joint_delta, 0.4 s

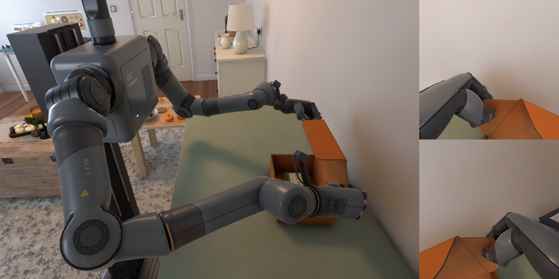R joints 20 56 -33 102 37 -21 95, 678 -201 956, 35 81 -47, 92 -40 -1, 0, tips 17 37 123, 24 52 124, 6 54 124, -14 58 120. L joints 15 21 -18 103 22 -40 76, 677 113 960, 38 -80 -46, -90 -43 -1, 0, tips 17 -37 123, 24 -52 124, 6 -54 124, -13 -57 121. Torso joints 650. Base. Camera 427 -690 1406, -13 84 -53, 99 11 -6

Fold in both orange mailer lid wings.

R375246618572087283665500t501508497i500497499m500496498r500499500 L430350461519069437770500t501492498i500503498m500502499r500502499 B500500500
